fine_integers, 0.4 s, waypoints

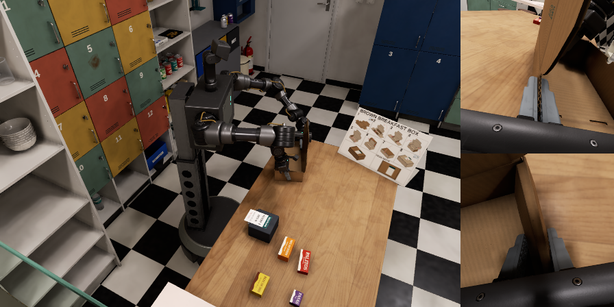R 492 -97 32, 37 1 -93, 2 -100 0, 29. L 556 135 56, 3 -99 -16, -100 -3 1, 3. Base. Camera 474 -1444 1305, -18 75 -64, 98 20 -3
49150,-9670,3159,-30794,-308,-5961,2856,55550,13517,5575,13568,-13100,11431,257,0,0,0

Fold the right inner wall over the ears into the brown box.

49129,-10390,2821,-30825,-181,-5945,1562,55357,13018,5392,13497,-13189,11316,38,-4,0,7
